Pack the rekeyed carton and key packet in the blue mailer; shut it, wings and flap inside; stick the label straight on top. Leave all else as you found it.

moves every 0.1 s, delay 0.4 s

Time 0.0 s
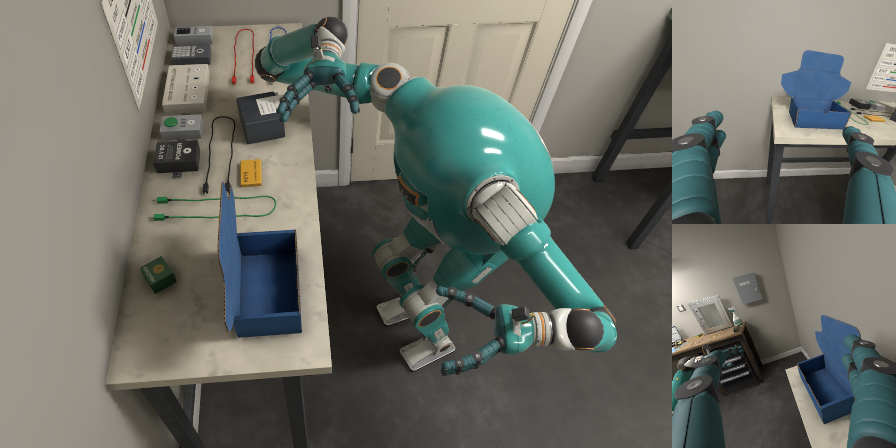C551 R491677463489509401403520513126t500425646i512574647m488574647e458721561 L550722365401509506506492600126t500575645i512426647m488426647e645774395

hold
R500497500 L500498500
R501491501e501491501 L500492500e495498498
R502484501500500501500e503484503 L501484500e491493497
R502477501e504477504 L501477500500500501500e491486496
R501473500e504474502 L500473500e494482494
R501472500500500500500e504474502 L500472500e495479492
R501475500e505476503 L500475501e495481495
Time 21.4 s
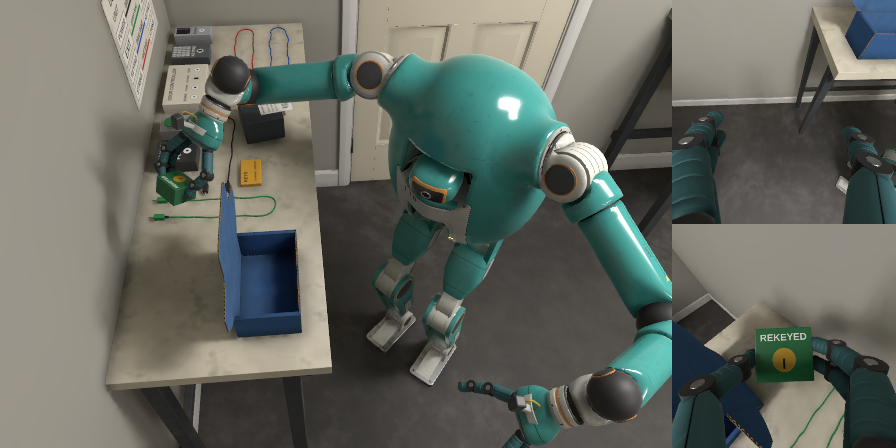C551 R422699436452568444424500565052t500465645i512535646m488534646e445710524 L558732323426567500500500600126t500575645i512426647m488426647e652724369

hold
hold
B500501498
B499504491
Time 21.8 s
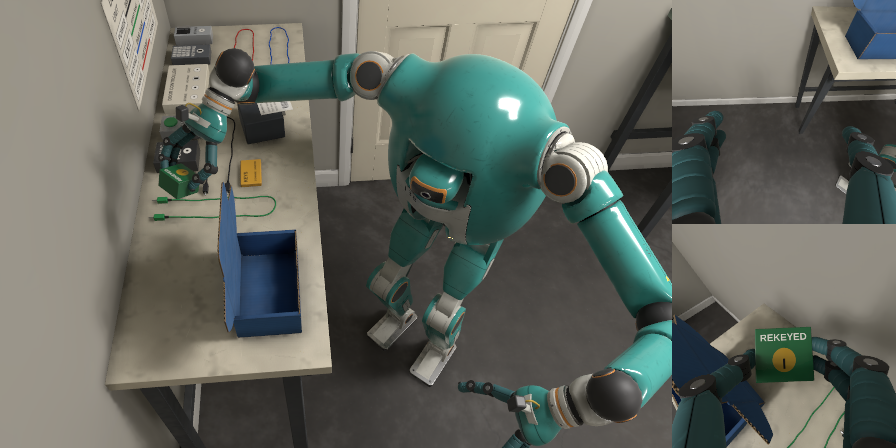C551 R423698437452567443423500564052t500465645i512535646m488534646e445710524 L558732323426567500500500600126t500575645i512426647m488426647e652724369

B499509482
B498515472
B498520464
B498524456
B498527449
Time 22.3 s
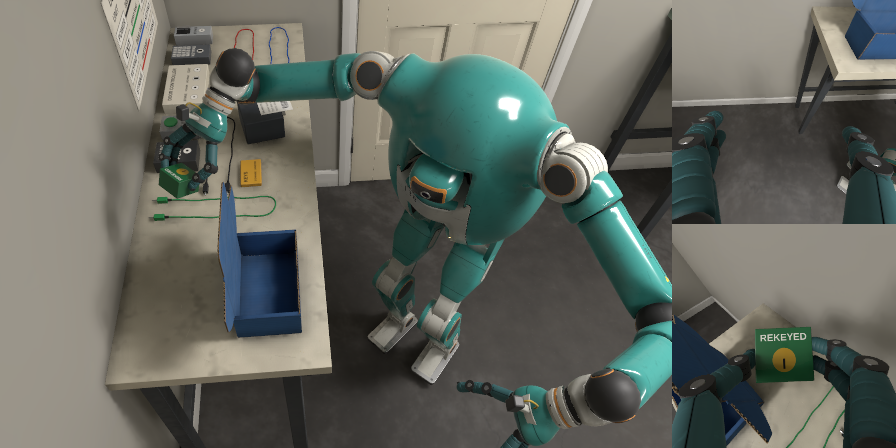C551 R423698439451567444425500566052t500465645i512535646m488534646e447710527 L556732323426567501502500600126t500575645i512426647m488426647e650724366

B498531442
B498534437
B498536433
B498537430
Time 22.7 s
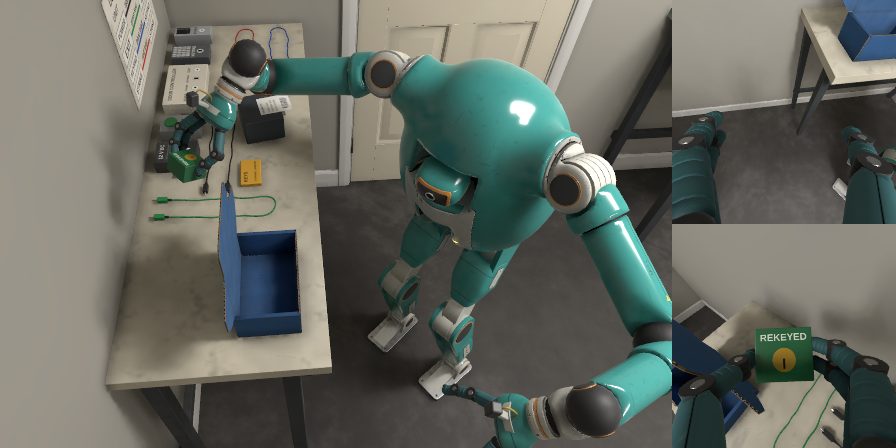C551 R426698450446567449431500573052t500465645i512535646m488534646e457710534 L547732321426567508511500599126t500575645i512426647m488426647e645724356

B498537429
B498537429
B498537430
B498535433
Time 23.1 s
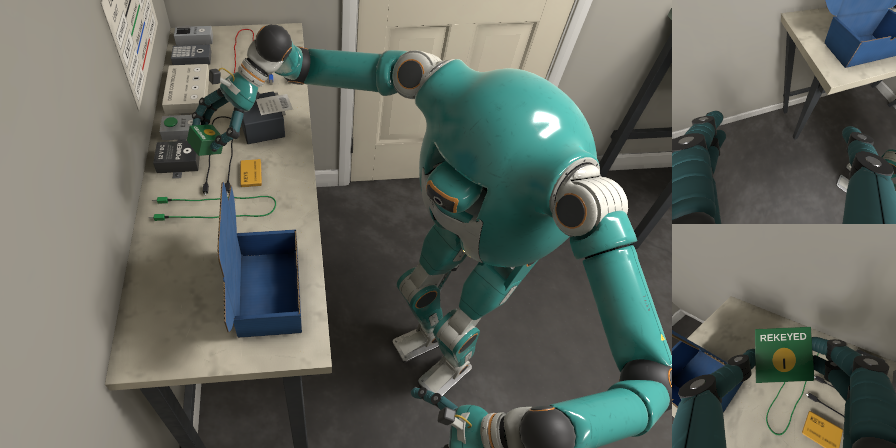C551 R435698472437567461448500585052t500465645i512535646m488534646e487710549 L526732321430567524532500595126t500575645i512426647m488426647e627724332

B497533437
B497531442
B498527449
R500499500 B499523456
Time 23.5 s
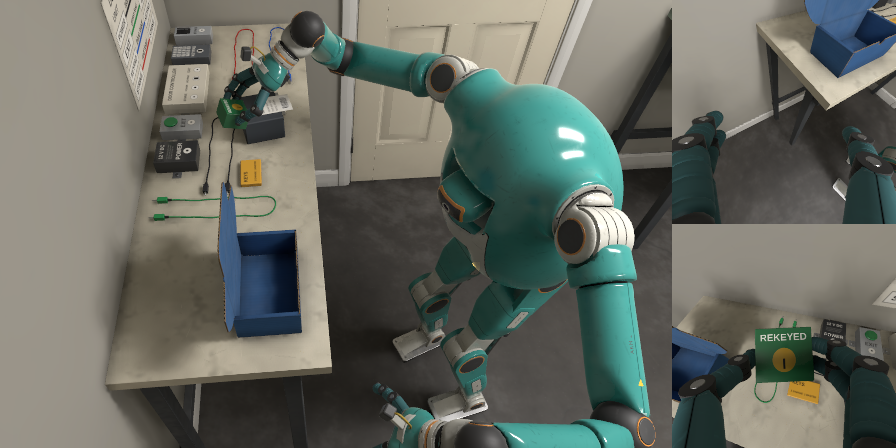C551 R447698490430567473465500594052t500465645i512535646m488534646e508710555 L508732325435567536549500587126t500575645i512426647m488426647e612724318

B499519463
B498515472
B498510482
B499505491
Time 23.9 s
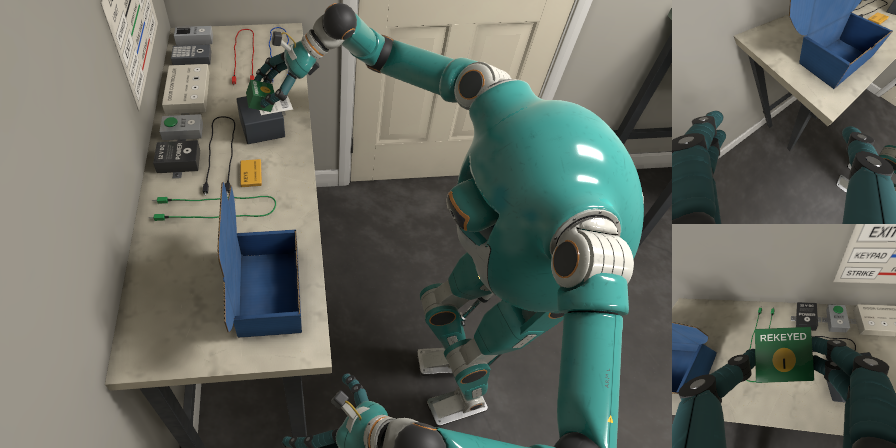C551 R461698504427567486482500598052t500465645i512535646m488534646e532710558 L492732331443567547564500577126t500575645i512426647m488426647e594724307

hold
hold
hold
hold
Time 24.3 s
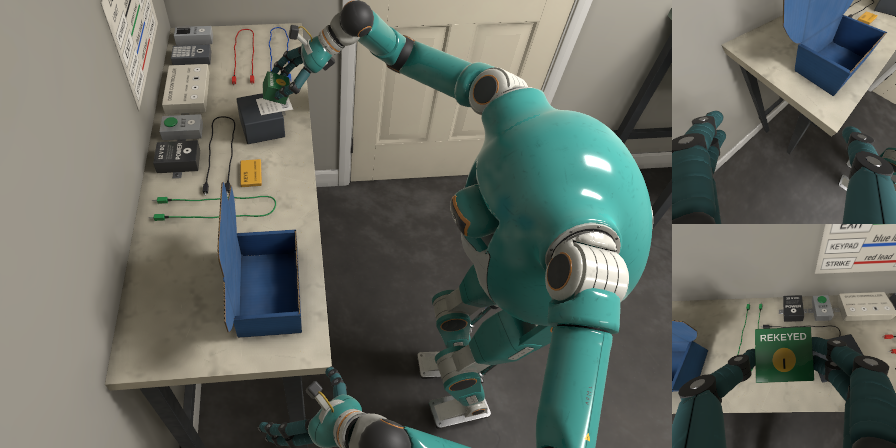C551 R469698510426567493491500600052t500465645i512535646m488534646e545710557 L484732335447567552570500571126t500575645i512426647m488426647e583724302

R500501492500500499500
R499505484500499498500
R498509472501499497500
R498512462501499496500e481489487
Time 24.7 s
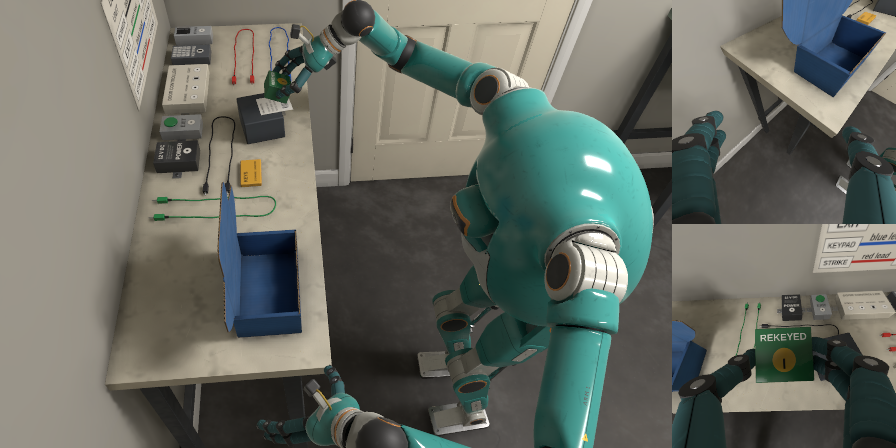C551 R469698511426567493491500600052t500465645i512535646m488534646e545710558 L484732335447567552570500571126t500575645i512426647m488426647e583724302

R498513454501498495500e477488482
R498514451501498495500e472496473
R497516450501498495500e470501467
R497516450501498494500e473494470
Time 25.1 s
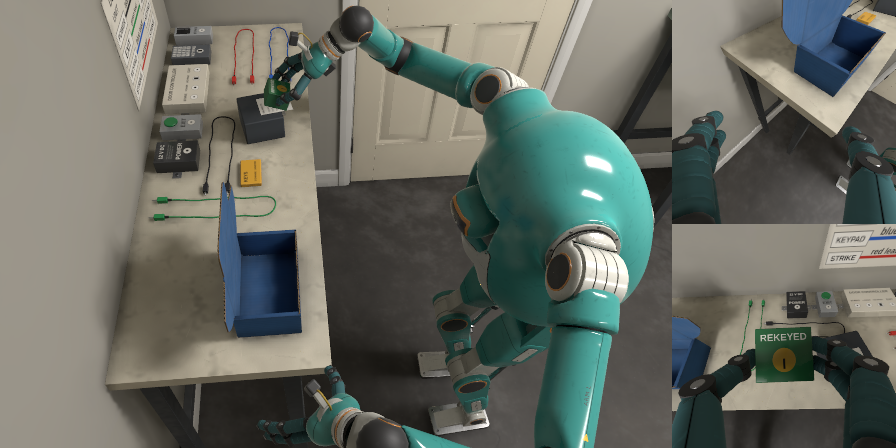C551 R468701502429570493490500599052t500465645i512535646m488534646e539708553 L484732335447567552570500571126t500575645i512426647m488426647e583724302

R498515450500497494500e475493469
R498514450500498495500e476499464
R497516450501498495500e478503459
R497515450501498495500e480502458
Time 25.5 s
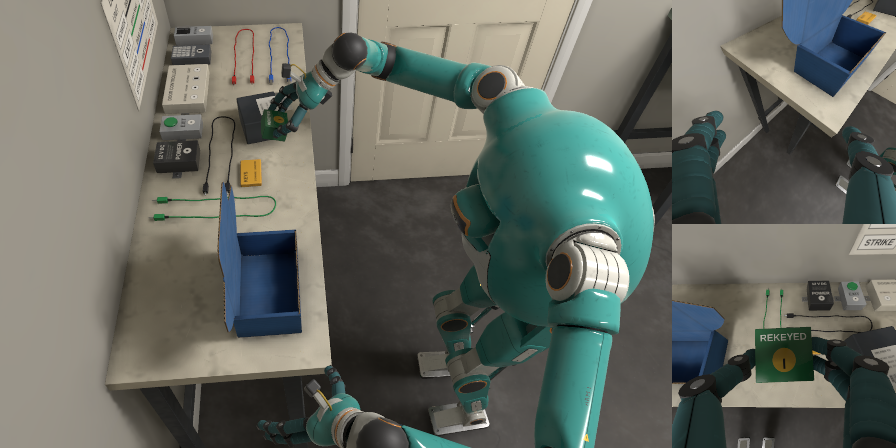C551 R467708481435575492487499599052t500465645i512535646m488534646e527706540 L484732335447567552570500571126t500575645i512426647m488426647e583724302

R497515450501498495500
R498516450501498494500
R497514450500497495500
R497515450500497495500
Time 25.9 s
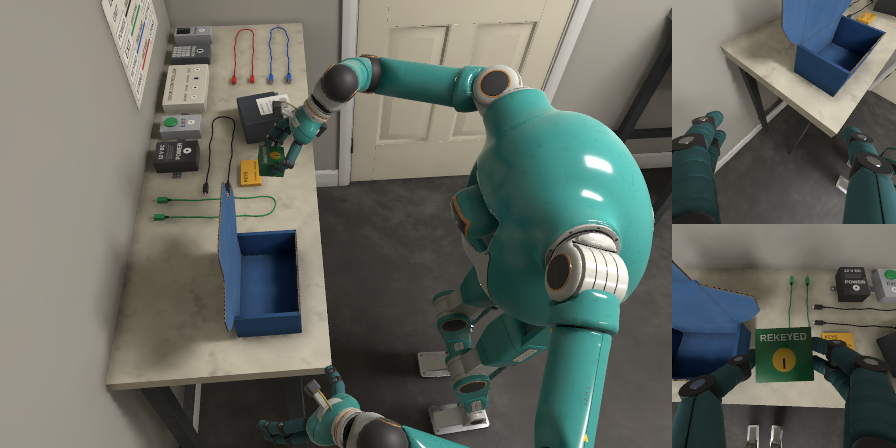C551 R466715459441581491484499599052t500465645i512535646m488534646e517706523 L484732335447567552570500571126t500575645i512426647m488426647e583724302

R497515450501498495500
R498515450501498495500e496495456
R498514453500498495500e499494459
R497512458500498496500e501495462
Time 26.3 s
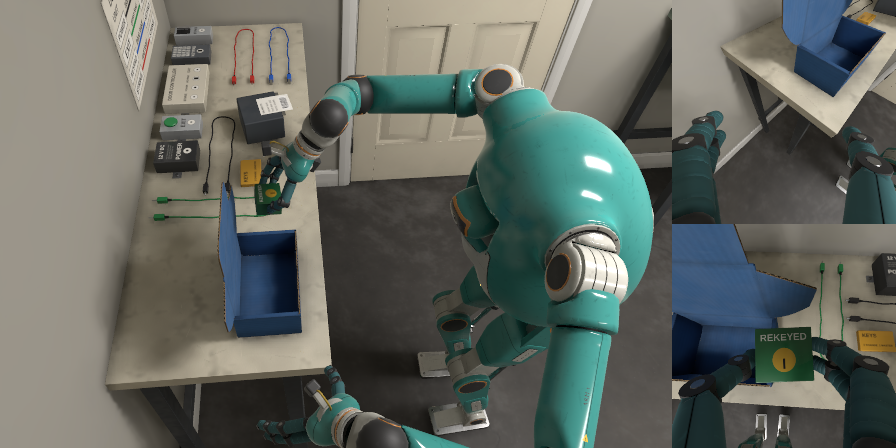C551 R465722438449585491481499598052t500465645i512535646m488534646e512707504 L484732335447567552570500571126t500575645i512426647m488426647e583724302

R498510468500499497500
R499507479500499498500
R500502490
hold
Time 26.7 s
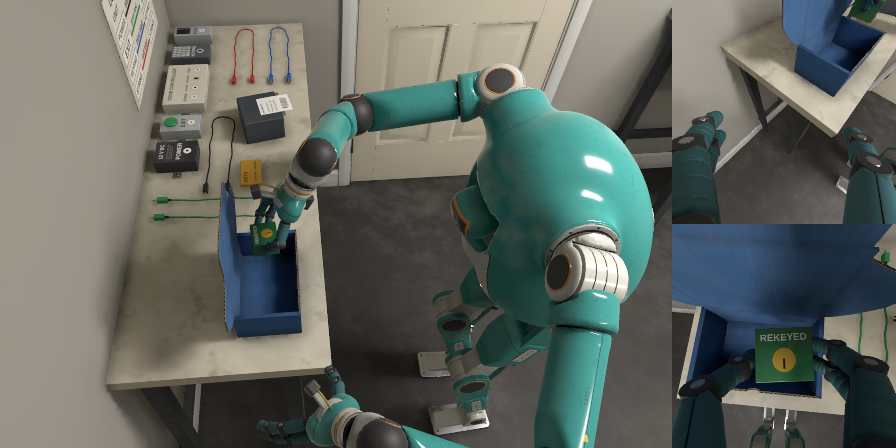C551 R463729417456589491478500598052t500465645i512535646m488534646e511705485 L484732335447567552570500571126t500575645i512426647m488426647e583724302

hold
hold
hold
R497506500
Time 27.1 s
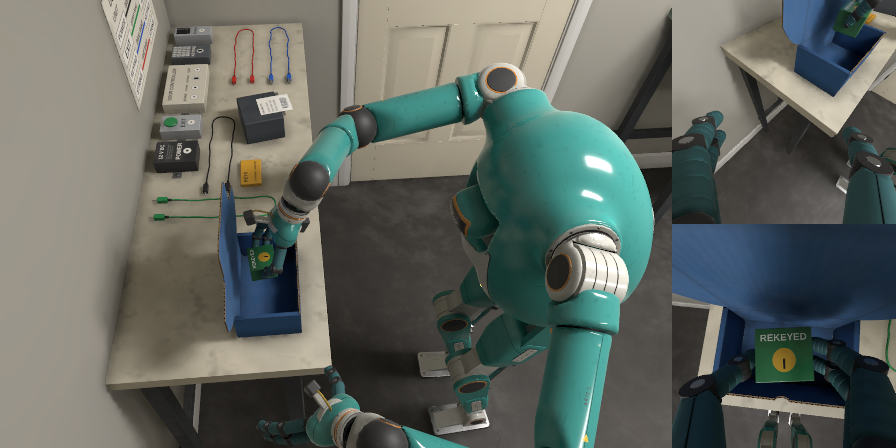C551 R463731409459591490477500597052t500465645i512535646m488534646e512705480 L484732335447567552570500571126t500575645i512426647m488426647e583724302

R494515501
R491526501
R490533501500501500500
R492537500
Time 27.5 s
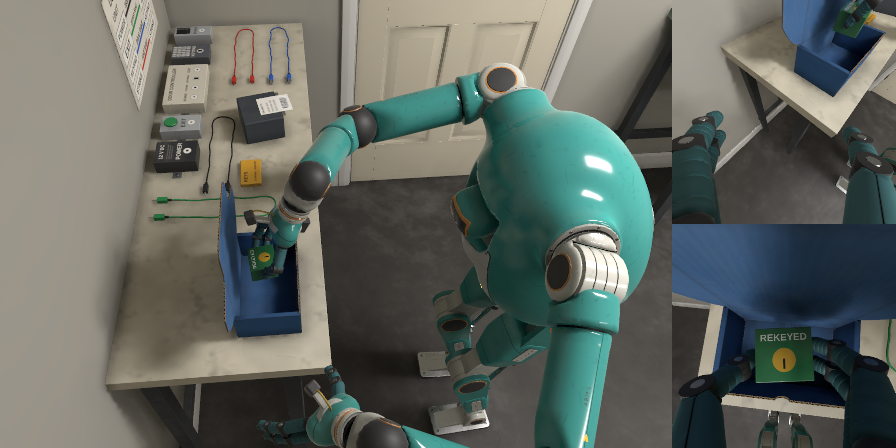C551 R463731409459591490477500597052t500465645i512535646m488534646e512705480 L484732335447567552570500571126t500575645i512426647m488426647e583724302

R496536500e504515502
R498529500
R499521500
R500512500
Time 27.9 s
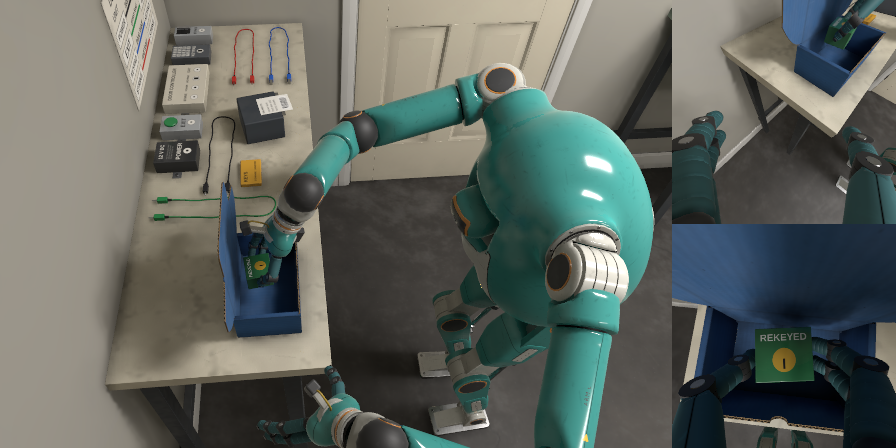C551 R459744410459591491478500598052t500465645i512535646m488534646e513712480 L484732335447567552570500571126t500575645i512426647m488426647e583724302

R500507500t500517496i500486498m500486498
Rt500506499i500495499m500495499
Rt500499500i500501500m500501500
Rt500498500i500502500m500502500
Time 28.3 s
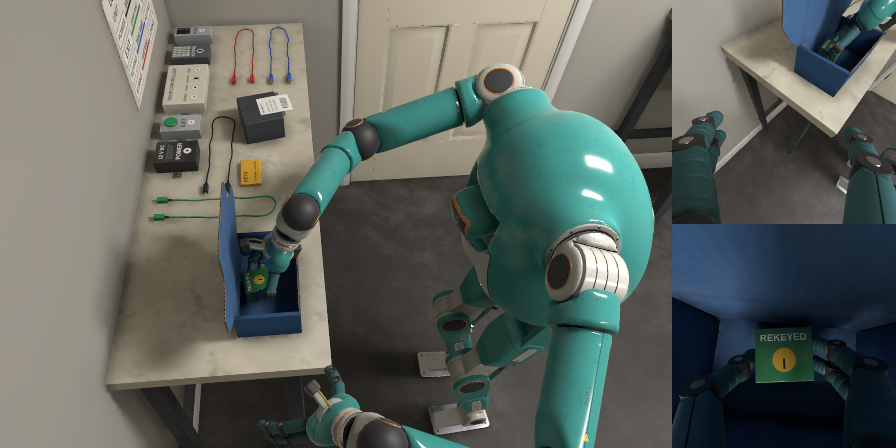C551 R458755410459591491478500598052t500465645i512535646m488534646e514716481 L484732335447567552570500571126t500575645i512426647m488426647e583724302

Rt500497500i500503500m500503500
Rt500496500i500504500m500504500
Rt500493500i500507500m500507500
Ri500505500m500505500
hold
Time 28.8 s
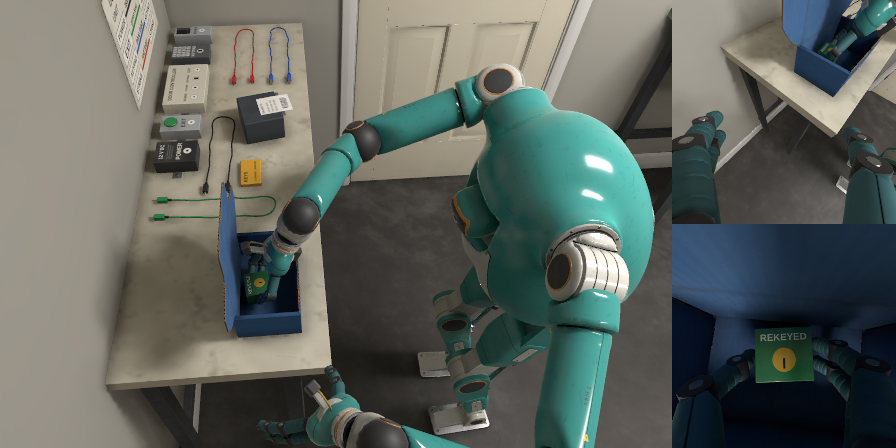C551 R458756410459591491478500598057t500463645i512537646m488536646e515717481 L484732335447567552570500571126t500575645i512426647m488426647e583724302

Rt500499500
hold
hold
R501496500
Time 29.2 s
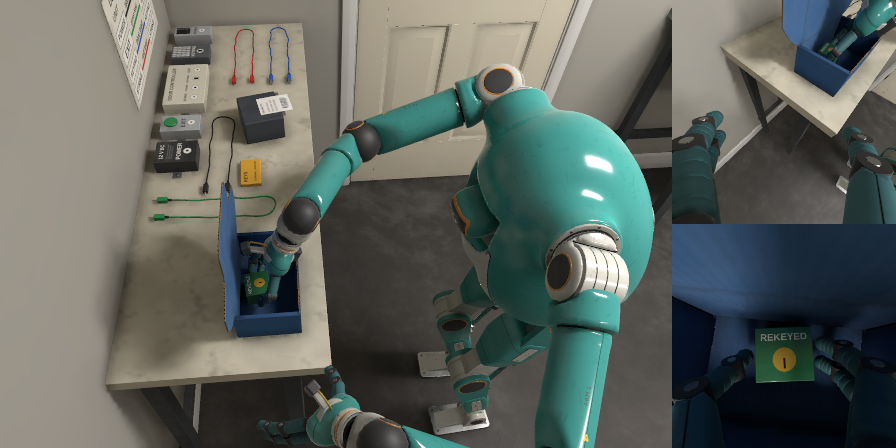C551 R458756410459591491478500598069t500456645i512543646m488542646e515717481 L484732335447567552570500571126t500575645i512426647m488426647e583724302

R502491500
R504481501
R507471502
R511464505
R512462510500500501500t500496500i500504500m500504500e494484511
R508469522500500502500t500488500i500512500m500513500
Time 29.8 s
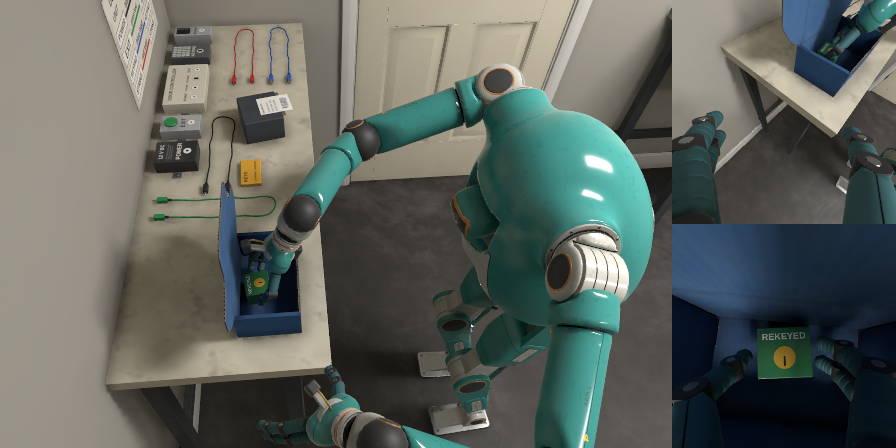C551 R459752410459591491478500598069t500456645i512543646m488542646e514715481 L484732335447567552570500571126t500575645i512426647m488426647e583724302

R504479534500500504500t500481500i500519500m500519500
R499489545500500505500
R496493551500500506500
R496495554501501506500e507504551
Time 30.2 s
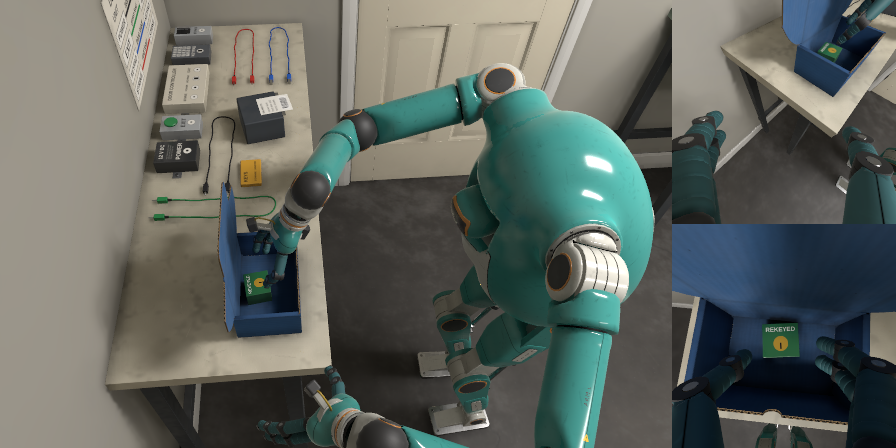C551 R463737415457590490478500597077t500452646i512546647m488546647e512710486 L484732335447567552570500571126t500575645i512426647m488426647e583724302

R496496554501501506500e510502551
R495496554500500506500e514502551
R495496553500500506500e517502550
R495498553500500506500e521502548
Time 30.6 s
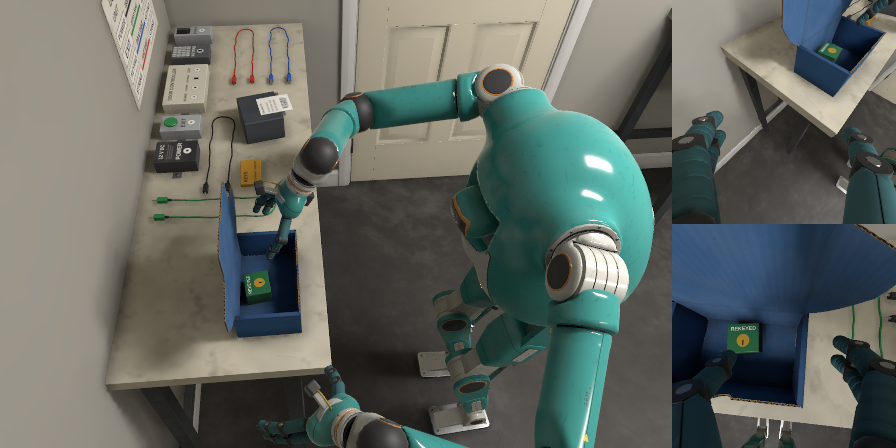C551 R462733436449585491478498598107t500437646i512562647m488561647e513712506 L484732335447567552570500571126t500575645i512426647m488426647e583724302

R496502553500500506500e525503547
R496507552500500506500e529503546
R495513551500501506500e533504544
R495516551500501507500e536503541
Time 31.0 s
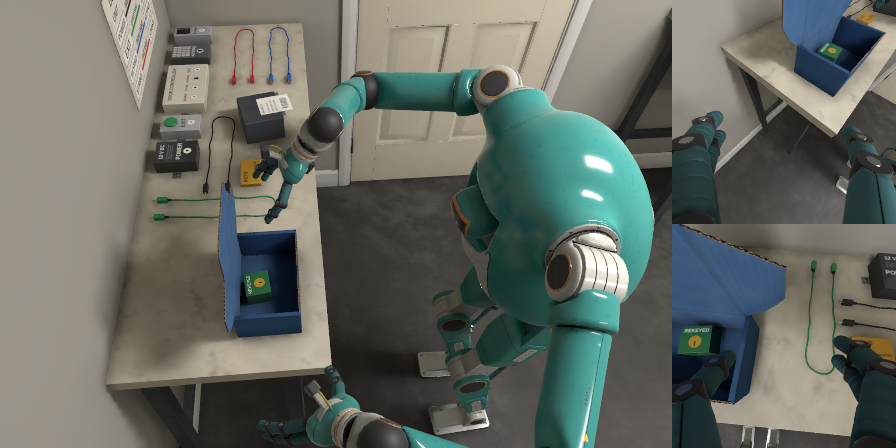C551 R460731459441580491479496598108t500437645i512562646m488562647e521713528 L484732335447567552570500571126t500575645i512426647m488426647e583724302

R496518551500500507500e538501539
R496518548500500506500
R496515544500500506500
R497511533500500505500
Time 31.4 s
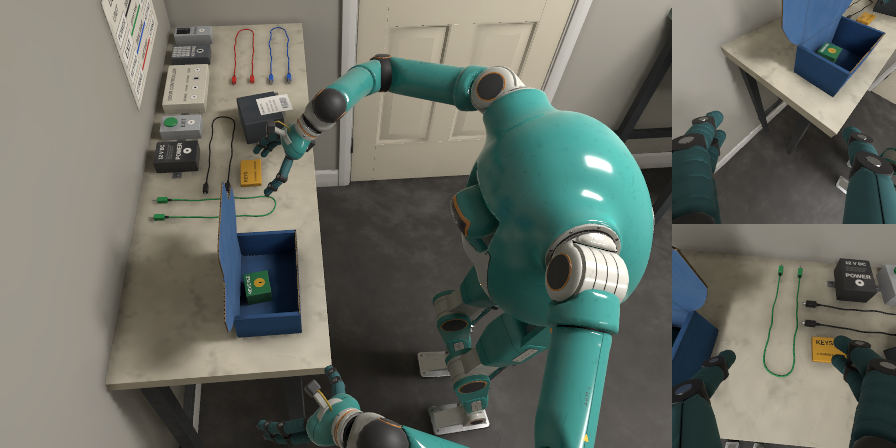C551 R458736481433574491480494598108t500437645i512562646m488562647e535714547 L484732335447567552570500571126t500575645i512426647m488426647e583724302

R498508522
R499504511500500501500
hold
hold
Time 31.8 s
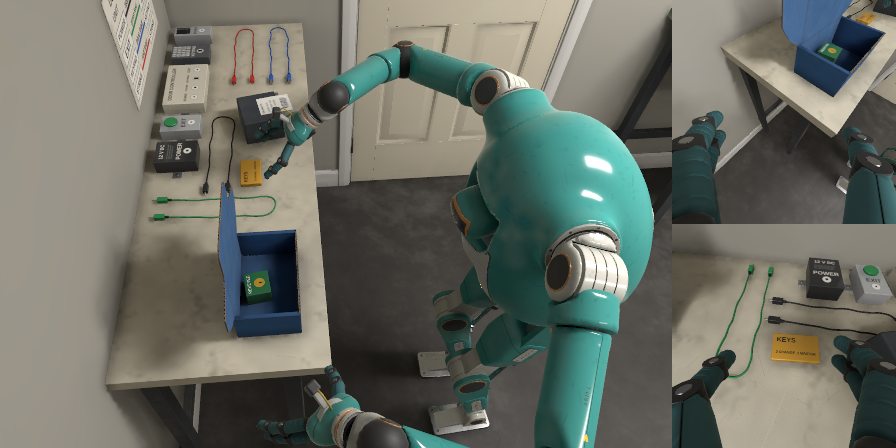C551 R456742500427568491480492598108t500437645i512562646m488562647e549714559 L484732335447567552570500571126t500575645i512426647m488426647e583724302

hold
hold
R495506499500501500500
R490513498
R484520497500501500500
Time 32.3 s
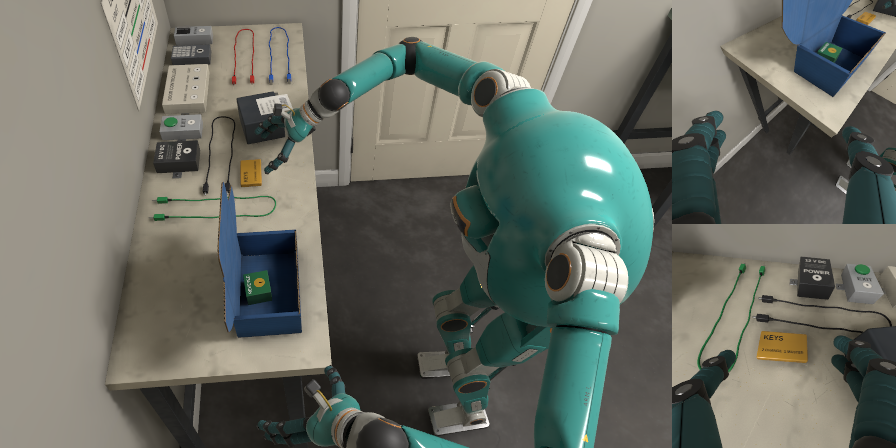C551 R456743502426567491480492598108t500437645i512562646m488562647e551714560 L484732335447567552570500571126t500575645i512426647m488426647e583724302

R480524497
R482524497e492513488
R486519498500501501500e494509491
R490513499
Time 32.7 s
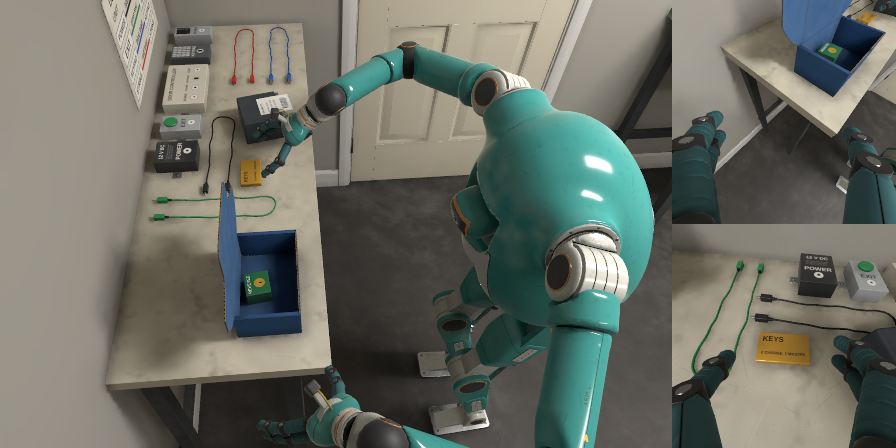C551 R452748502426567492482492598108t500437645i512562646m488562647e548717558 L484732335447567552570500571126t500575645i512426647m488426647e583724302

R494510499500500500500
R497503500
hold
hold
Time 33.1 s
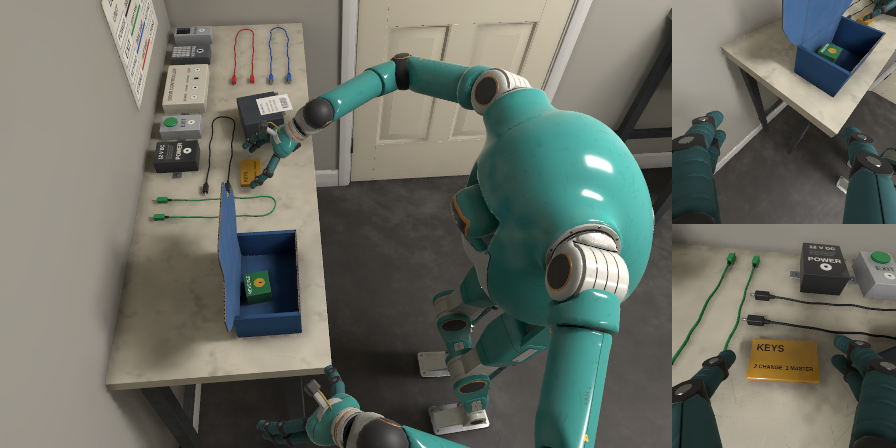C551 R446757501426567493483492598108t500437645i512562646m488562647e545722553 L484732335447567552570500571126t500575645i512426647m488426647e583724302

hold
hold
R500501500t500502500i500498500m500498500
R500503500
R500505500
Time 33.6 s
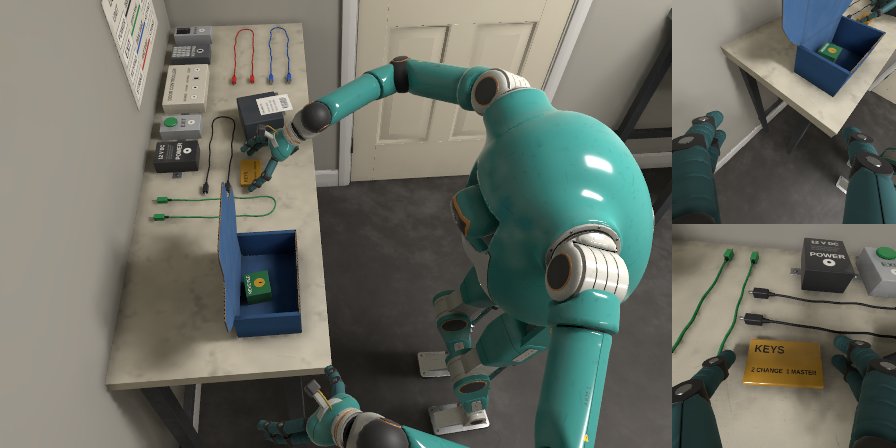C551 R445757501426567492483492598108t500437645i512562646m488562647e545723553 L484732335447567552570500571126t500575645i512426647m488426647e583724302

R500505500
R500505500
R500505500
R500505500
R500500500
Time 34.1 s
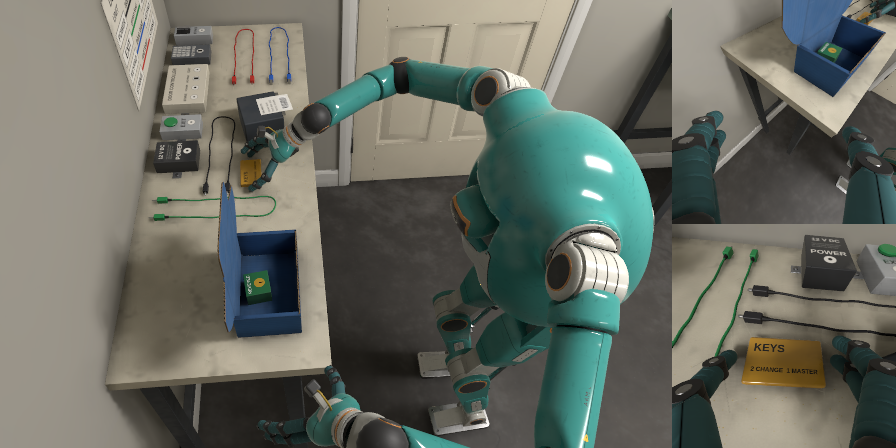C551 R445759501426567493483492598104t500439645i512560646m488560646e546724553 L484732335447567552570500571126t500575645i512426647m488426647e583724302

hold
hold
hold
hold
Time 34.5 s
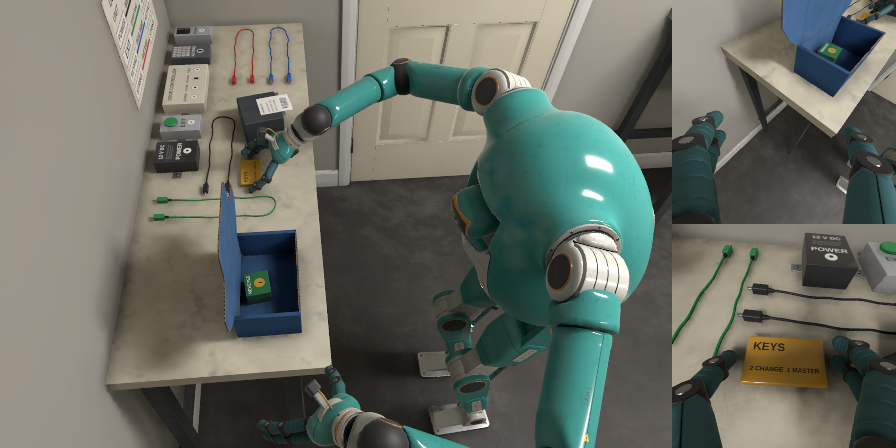C551 R445760501426567492483492598104t500439645i512560646m488560646e546724553 L484732335447567552570500571126t500575645i512426647m488426647e583724302

hold
Rt500502500i500496500m500496500
Rt500511500i500488500m500488500
Ri500487500m500488500
Rt500510500i500487500m500488500
R500499500t500502500i500495500m500495500
Rt500502501i500497500m500494500
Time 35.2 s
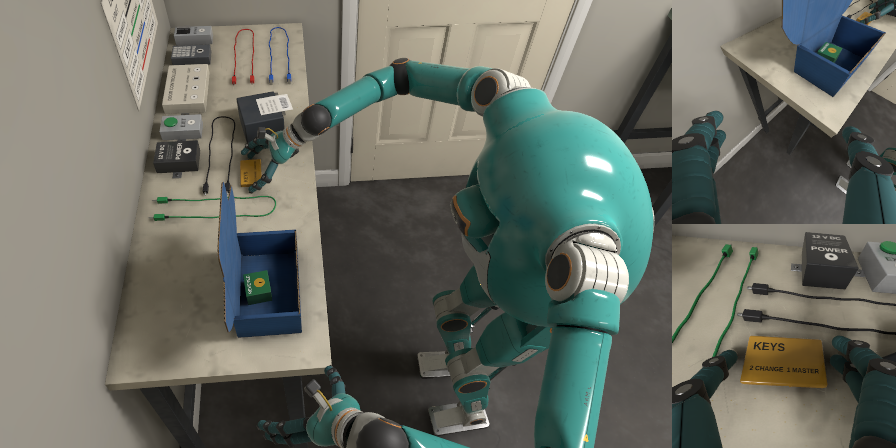C551 R445760501426567492483492598102t500439645i512558646m488558646e546724552 L484732335447567552570500571126t500575645i512426647m488426647e583724302

Rt500511501i500492500m500487500
Rt500520500i500486500m500482500
hold
Rt500525497i500485498m500474498
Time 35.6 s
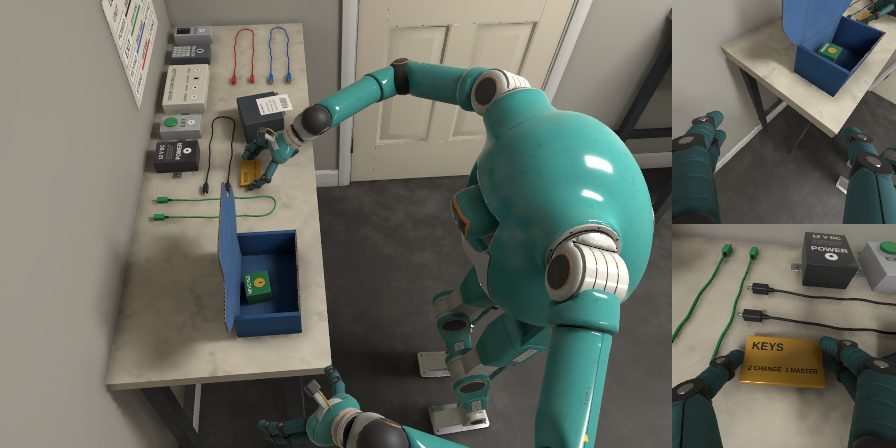C551 R445760501426567492483492598084t500447645i512546646m488550646e546724553 L484732335447567552570500571126t500575645i512426647m488426647e583724302

Ri500489498m500471497
Rt500523497i500491498m500469497
hold
hold
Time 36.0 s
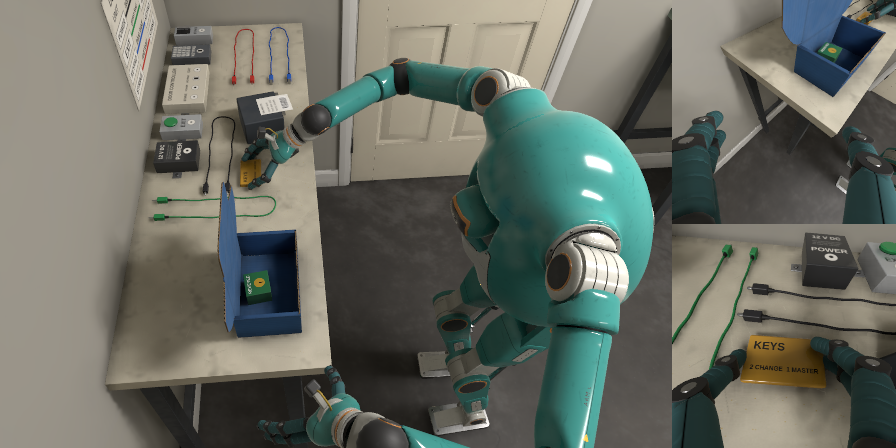C551 R445759501426567493483492598074t500451646i512533646m488551647e546724553 L484732335447567552570500571126t500575645i512426647m488426647e583724302

R500497500 L496496505499502502500t500497500i500503500m500503500
R500492500 L490492512498505503500t500488500i500512500m500512500
R501481501 L482487521497509506500t500488500i500512500m500512500
R503472501 L476482529496513508500t500490500i500511500m500511500
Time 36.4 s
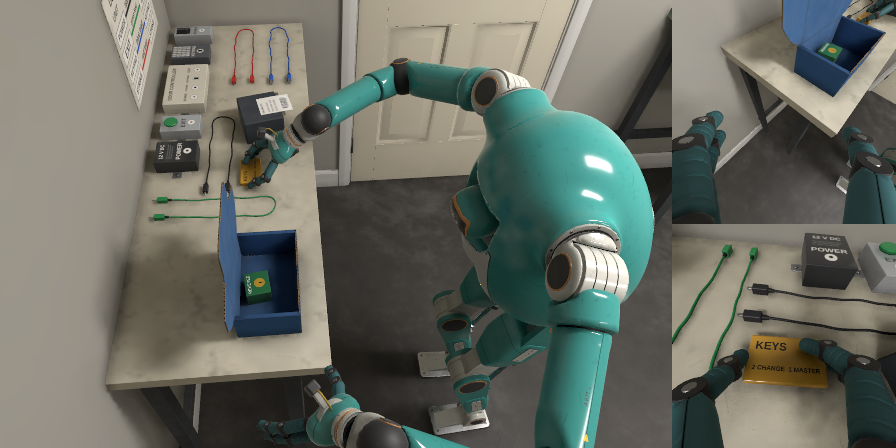C551 R445759501426567493483492598068t500453646i512523644m488552646e546724553 L484732335447567552570500571126t500575645i512426647m488426647e583724302

R507462499 L472478533495515509500t500493500i500511500m500511500
R510457495e495478505 L469477535495515510500t500494500i500511500m500511500
R512462484e491482500 L467479534495514510500t500494500i500511500m500511500
R513472472500499500500 L466482531495513508500t500494500i500511500m500511500
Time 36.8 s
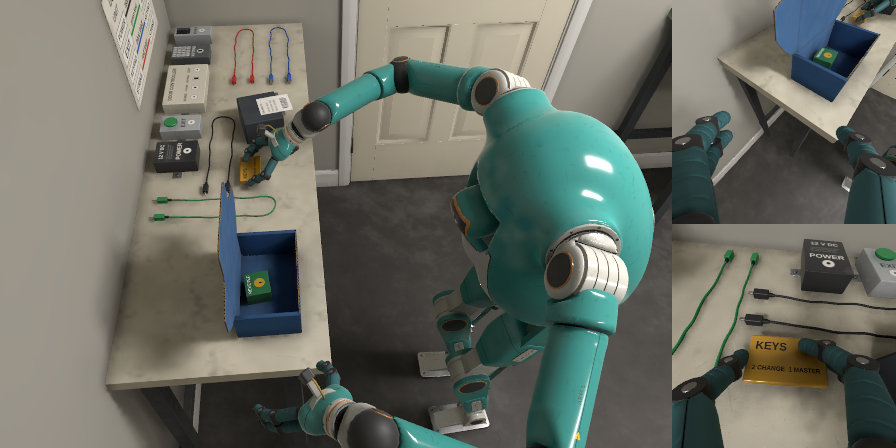C551 R445754501426567492483492598068t500453646i512523644m488552646e545721554 L479728342448565555577507564109t500564646i512438647m488438647e574723305

R514482459500498500500 L463487524497509506500t500493500i500511500m500511500
R515488451500498500500 L462492518498505504500t500492500i500511500m500511500
R516492446500498500500e474506471 L471497510t500491500i500512500m500512500
R516491446500498500500e473504468 L481498505t500491500i500512500m500512500
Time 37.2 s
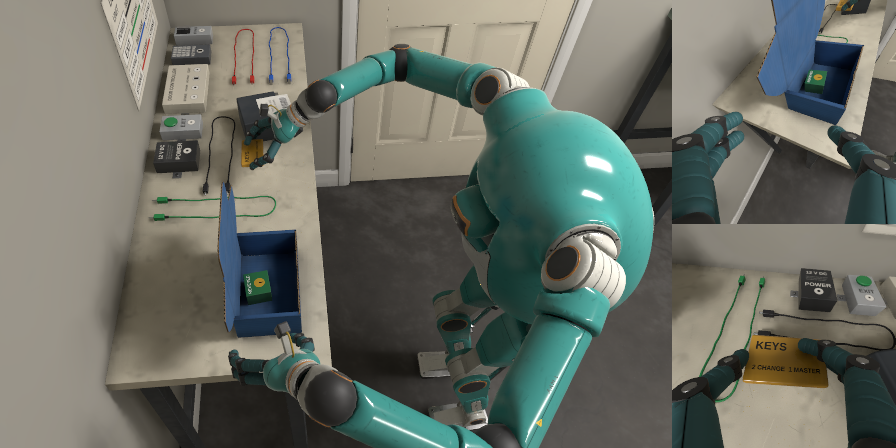C551 R450737496426567492482492598068t500453646i512523644m488552647e542714554 L465718356452563561587523544089t500556646i512450647m488450647e555718314

R517492446500497500500e474504464 L491500501t500491500i500512500m500512500
R517493446e475504461 Lt500492500i500512500m500512500
R516492446500498500500e476502458 L500500500500500500500t500489500i500507500m500507500
R515492446500498500500e477501456 Lt500488500i500506500m500506500
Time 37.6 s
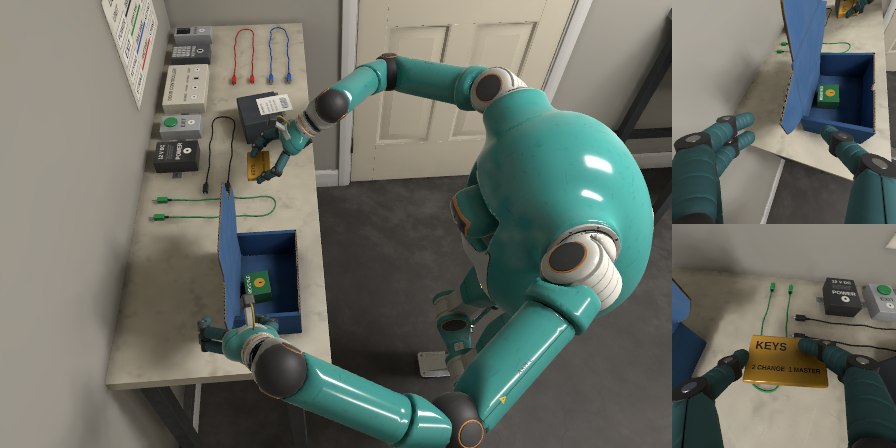C551 R456732475426567490479492597068t500453646i512523644m488552647e531717542 L452715363454562563589528537067t500547646i512463647m488463647e544714322

R514494447500498500500e480500454 Lt500488500i500504500m500504500
R512496447500497500500e484499453 Lt500494499i500502499m500502499
R506502447e488499454 L501499499t500491497i500509498m500509498
R500509448500498500500e491501455 Lt500495500i500501500m500501500
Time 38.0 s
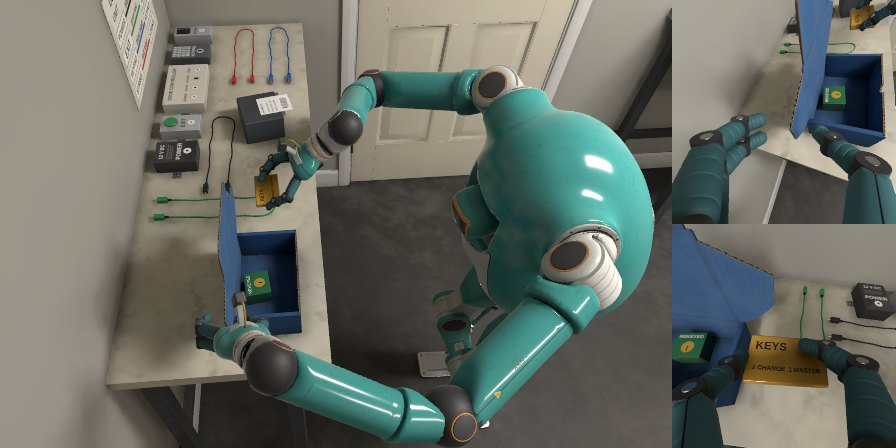C551 R463729452427567488476491597068t500453646i512523644m488552647e521718524 L450715363454562563588528538044t500536646i512475647m488475647e543713323

R494514450500498500500e494503458 Lt500493498i500505499m500505499
R492515454500497500500e497503462 Lt500484495i500511496m500511496
R493511465e500501472 Lt500500501i500498501m500498501
R495507478e501500482
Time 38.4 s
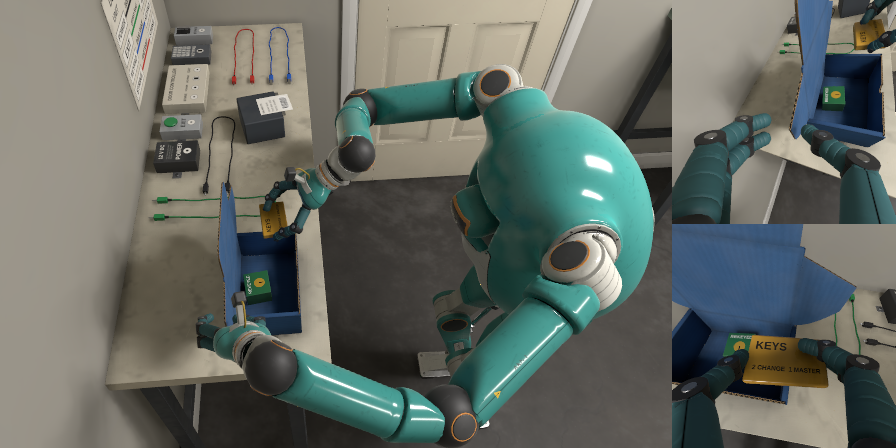C551 R467729429427567486473491596068t500453646i512523644m488552647e515718504 L450715363454562563588528538027t500525645i512481646m488481646e544713323

R497504490 Lt500508503
hold
R500500500
Li500499500m500499500
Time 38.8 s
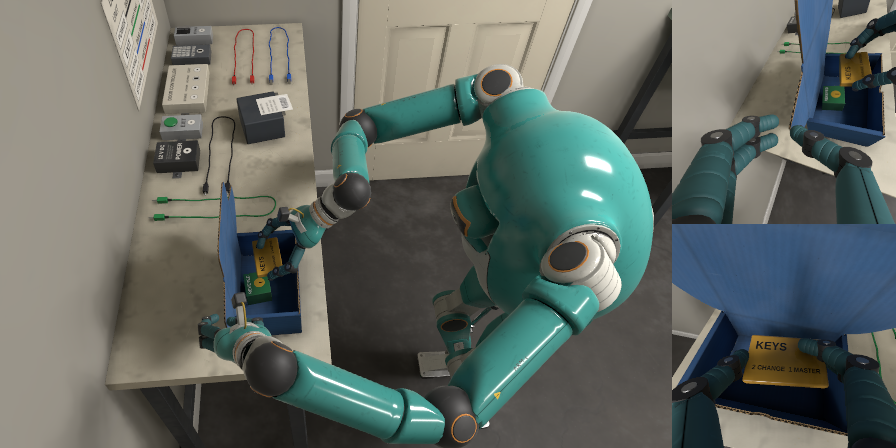C551 R464734411428567484471491595068t500453646i512523644m488552647e514718491 L450715363454562563588528538014t500517643i512485645m488485645e544713322

hold
hold
R497506500
R493513500
R491523499
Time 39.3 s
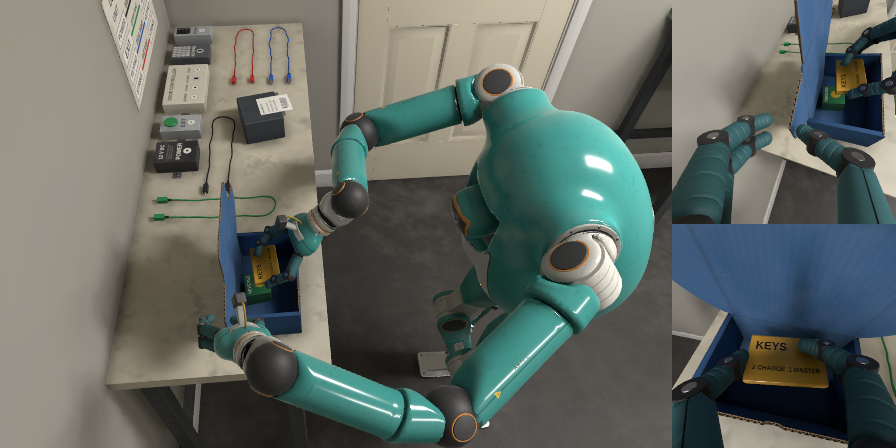C551 R464735410428567484471491595068t500453646i512523644m488552647e514718490 L450715363454562563588528538026t500522645i512479647m488479647e544713322

R491527499499500501500
R494524500e504510503
R497518500
R499511500
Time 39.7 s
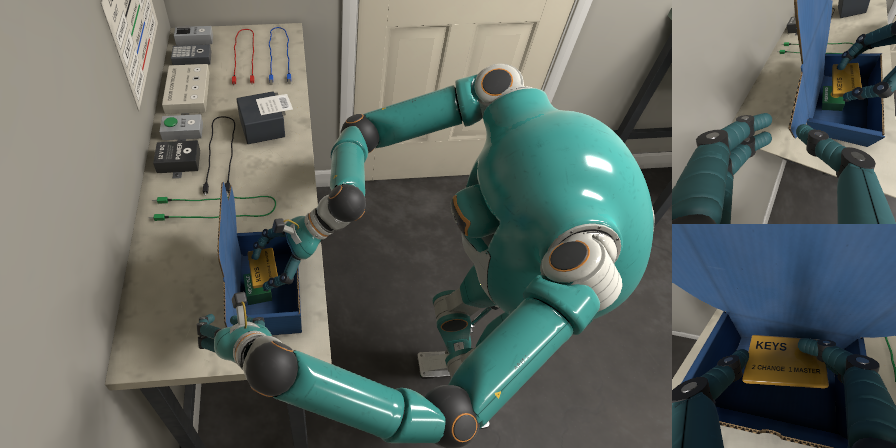C551 R461741410428567484471491595068t500453646i512523644m488552647e515721490 L450715363454562563588528538026t500522645i512479647m488479647e544713322

R500507500t500516499i500501500m500476499
R500502500t500505500i500501500m500492500
Rt500499500m500501500
Rt500498500i500502500m500502500
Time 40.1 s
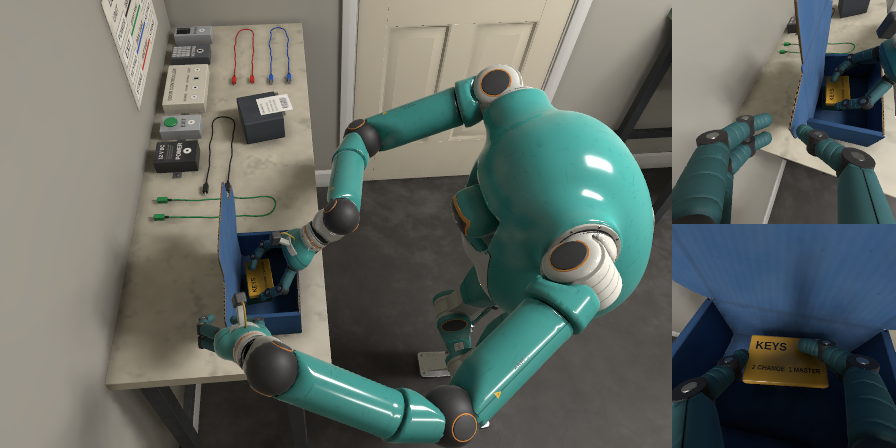C551 R459749410427566483471492595068t500453646i512523644m488552647e517724491 L450715363454562563588528538026t500522645i512479647m488479647e544713322

R500500500t500497500i500503500m500502500
Rt500496500i500505500m500503500
Rt500487500i500522502m500512500
Ri500531502m500512500
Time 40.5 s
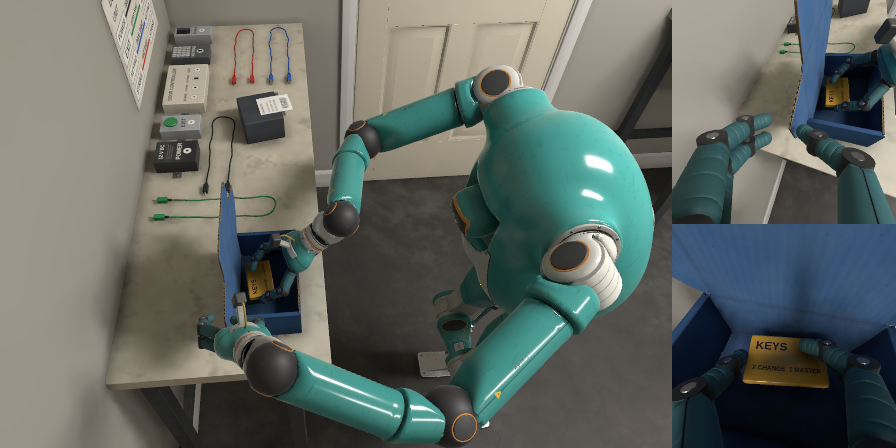C551 R459750410427566483471492595071t500451646i512524644m488555646e517725491 L450715363454562563588528538026t500522645i512479647m488479647e544713322

Rt500494500i500528502m500507500
Rm500499500
Rm500495500
Rm500494500
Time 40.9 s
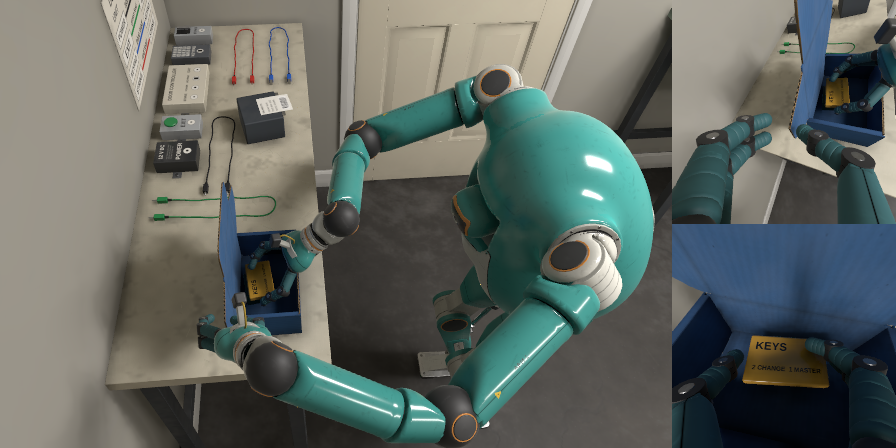C551 R459750410427566483471492595096t500440646i512542647m488564647e517725491 L450715363454562563588528538026t500522645i512479647m488479647e544713322

Rm500495500
hold
hold
R501496500
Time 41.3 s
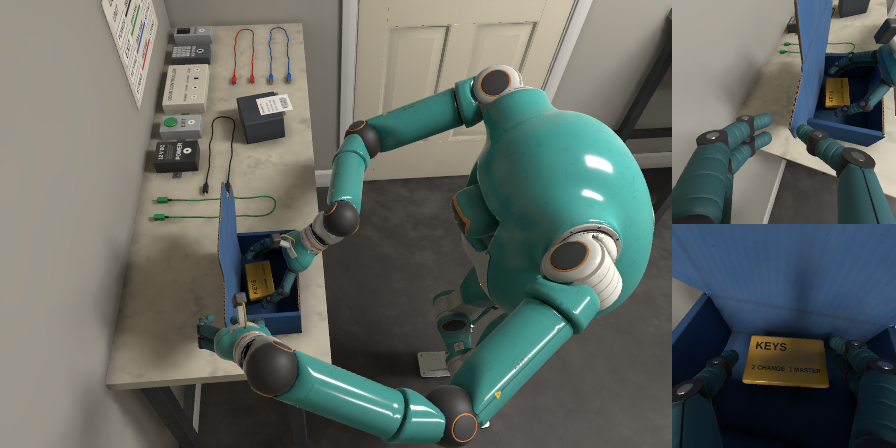C551 R459750410427566483471492595102t500440646i512558647m488561647e517725491 L450715363454562563588528538026t500522645i512479647m488479647e544713322

R502491500
R505483501
R509476503500499500500t500503500i500497500m500496500
R511472507501496500500t500511500i500489500m500488500e494487510
R509472513501493501500m500488500e494486519
R504477520502489502500t500509500i500489500m500488500e497489532
